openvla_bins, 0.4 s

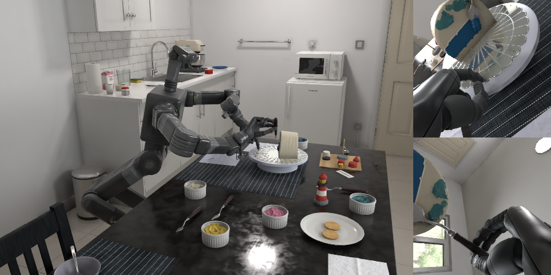R 303 -49 1641, 95 -12 -30, 13 -70 71, 8, tips 15 34 124, 24 57 125, 6 58 124, -10 43 56, -22 42 51. L 208 39 1869, 2 95 30, -90 -11 42, 0, tips 33 -78 95, 29 -110 121, 6 -40 64, -10 -38 59, -22 -38 54. Base. Camera 664, -2 -96 -29

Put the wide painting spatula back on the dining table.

124 134 108 128 128 128 0 128 128 128 128 128 128 128 128 128 128 128 128 128 128 128 128 128 128 128 128 128 0 128 128 128 128 128 128 128 128 128 128 128 128 128 128 128 128 128 128
